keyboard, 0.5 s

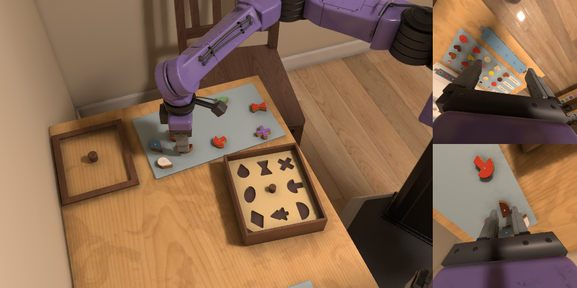R -78 849 657, 0 100 0, 1 0 -100, 30. L 319 666 187, 0 100 0, 80 0 -59, 94. Base. Camera 1694, 0 80 61, 100 0 0

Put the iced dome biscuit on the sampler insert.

R> f17
